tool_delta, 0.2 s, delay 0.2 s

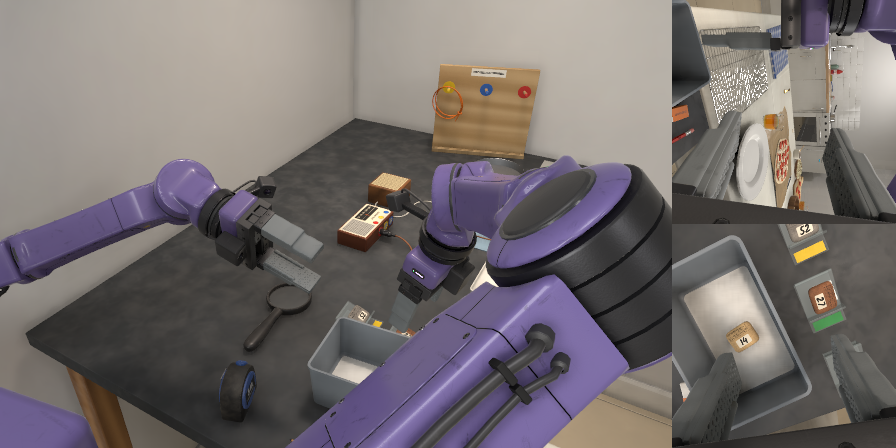R 113 503 591, -17 96 21, 65 -5 76, 70. L -35 406 553, 85 25 -47, 7 -93 -36, 64. Camera 655, 0 53 85, 100 0 0

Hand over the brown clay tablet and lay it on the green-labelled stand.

done
